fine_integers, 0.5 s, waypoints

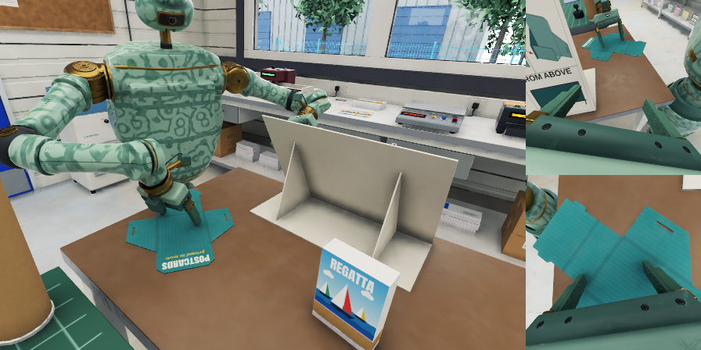R 479 -120 17, -24 35 -91, 83 56 0, 100. L 405 265 127, 19 -82 -54, -95 -2 -31, 110. Base. Camera 1103 -283 429, -75 50 -43, 54 84 3
47928,-12033,1707,-12915,-24163,-2885,10002,40480,26509,12747,15796,-18321,11771,11000,0,0,0

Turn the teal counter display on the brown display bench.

48338,-12083,1358,-9805,-25468,-2080,10008,40530,26477,12731,15798,-18322,11766,11000,8,-7,1
